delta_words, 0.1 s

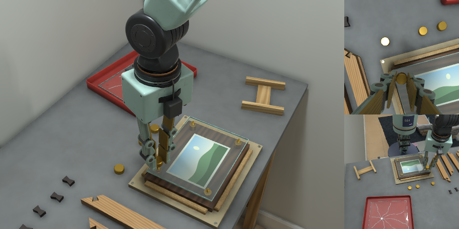R -17 716 638, 0 100 1, 80 0 60, 24. Camera 808, 2 68 74, 100 -2 0

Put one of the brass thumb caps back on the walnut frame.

R right 1 down 4 near 1 tipnear 1 close 24
